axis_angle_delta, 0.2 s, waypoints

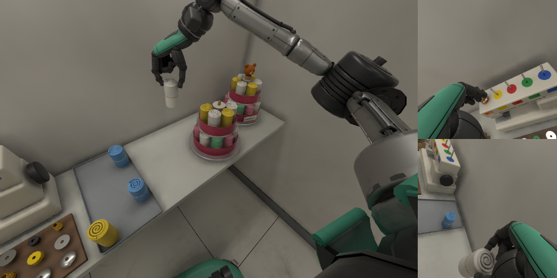R 579 -120 291, 1 1 -100, 52 86 1, 23, tips 15 19 124, 16 72 125, 6 43 69, -10 41 62, -22 40 56. L 353 418 340, 1 0 -100, -86 -51 -1, 96, tips 15 12 123, 21 -106 124, 4 -106 125, -13 -107 122, -28 -104 102. Base. Head -24 39. Camera 134 -35 512, 62 -32 -72, -40 -91 5

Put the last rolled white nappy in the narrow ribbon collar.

right position: 0.8 -5.5 1.0; rotation: 0.00 0.00 1.00 3.0; gripper: 0.8; thumb: 0.1 0.3 0.0; index: 0.0 -0.4 -0.1; middle: 0.0 0.0 0.0; ring: 0.0 0.0 0.0; little: 0.0 0.0 0.0
left position: 0.0 0.0 0.0
base: 0.0 0.0 0.0
